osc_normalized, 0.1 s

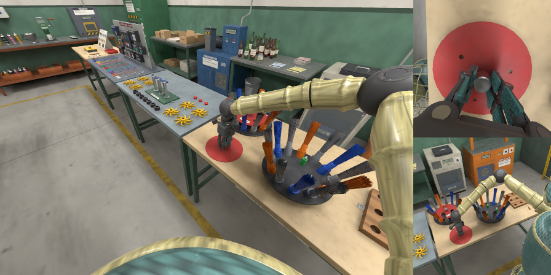R 748 100 31, 0 0 -100, 81 -59 0, 30. Base. Camera 131 23 627, 72 21 -67, 28 -96 0

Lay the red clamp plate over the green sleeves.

[0.000, 0.000, 0.056, 0.000, 0.000, 0.000, 0.65, 0.000, 0.000, 0.000]
